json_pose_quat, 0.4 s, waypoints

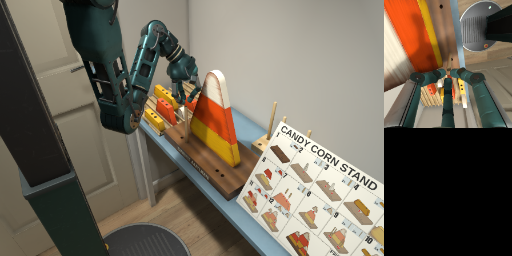R 341 94 243, 6 -1 -100, -79 61 -6, 11, tips 0 -14 152, 12 7 152, -12 7 153. Base. Camera -55 -629 780, 39 67 -63, 86 -51 -2
{"arm": {"position": [0.341, 0.094, 0.243], "rotation": [0.027, -0.442, 0.896, -0.019], "gripper": 0.011, "thumb": [0.000, -0.014, 0.152], "index": [0.012, 0.007, 0.152], "middle": [-0.012, 0.007, 0.153]}, "base": [0.000, 0.000, 0.000]}

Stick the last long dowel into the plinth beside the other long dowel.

{"arm": {"position": [0.342, 0.098, 0.248], "rotation": [0.028, -0.446, 0.894, -0.022], "gripper": 0.017, "thumb": [0.000, -0.017, 0.152], "index": [0.015, 0.009, 0.152], "middle": [-0.015, 0.009, 0.153]}}
